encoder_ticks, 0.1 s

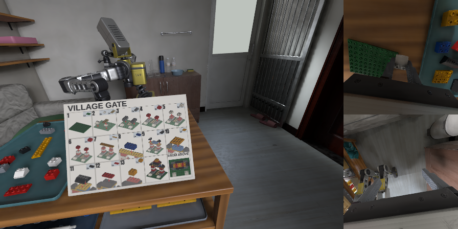R joints 43 97 -22 128 -73 103 -144, 281 -371 952, 0 0 -100, 0 -100 0, 110. L joints 84 32 90 114 93 96 -67, 66 574 846, 1 -1 -100, 98 -20 1, 30. Torso joints 303. Base. Camera -197 1274 1210, -9 -89 -44, -99 12 -5
2536,3155,1795,3501,1221,3219,407,110,3002,2411,3073,3344,3111,3135,1286,30,303,0,0,2048

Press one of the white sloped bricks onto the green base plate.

2535,3154,1794,3502,1221,3218,407,110,3001,2468,3080,3350,3109,3130,1183,20,302,0,0,2048
